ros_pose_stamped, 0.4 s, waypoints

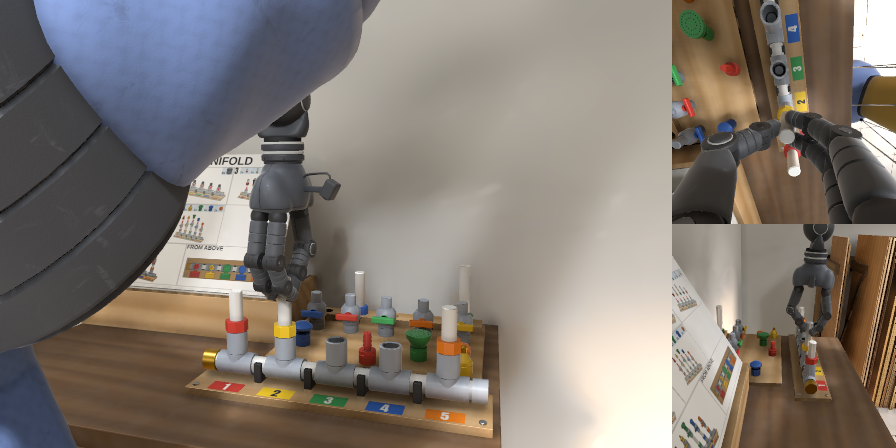R 555 -32 978, 1 0 -100, -100 -3 -1, 3, tips 0 -14 176, 15 10 177, -15 13 178. Camera -35 -471 1168, 85 51 -14, 51 -86 -1
pose: {position: {x: 0.5554, y: -0.0319, z: 0.9777}, orientation: {x: -0.717, y: 0.697, z: -0.002, w: 0.003}}
gripper: {position: 0.0033}
thumb: {thumb_x: 0.0000, thumb_y: -0.0142, thumb_z: 0.1757}
index: {index_x: 0.0152, index_y: 0.0102, index_z: 0.1766}
middle: {middle_x: -0.0152, middle_y: 0.0128, middle_z: 0.1777}

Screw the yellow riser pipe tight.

pose: {position: {x: 0.5541, y: -0.0329, z: 0.9785}, orientation: {x: -0.404, y: 0.915, z: -0.004, w: 0.004}}
gripper: {position: 0.0000}
thumb: {thumb_x: 0.0000, thumb_y: 0.0252, thumb_z: 0.1500}
index: {index_x: 0.0152, index_y: -0.0195, index_z: 0.1606}
middle: {middle_x: -0.0152, middle_y: -0.0196, middle_z: 0.1599}
